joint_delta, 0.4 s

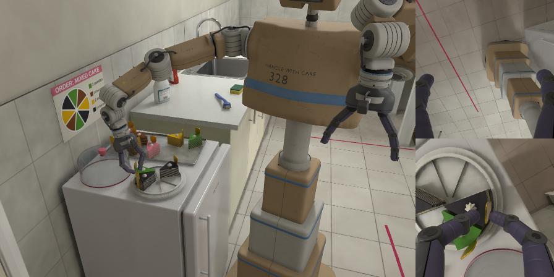R joints 77 45 -113 36 -67 35 105, 394 -493 107, -5 28 -96, 93 -33 -15, 12, tips 0 -15 146, 0 13 146. L joints 135 19 -124 80 -83 44 -129, 429 252 442, 0 0 -100, 0 -100 0, 126, tips 0 75 146, 0 -74 147. Torso joints 676. Base. Camera 1168 308 824, -75 -46 -48, -52 85 -1

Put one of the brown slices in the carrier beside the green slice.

R592697511734462385280502t500500500i500502501 L500500500500500500500500 B500500500
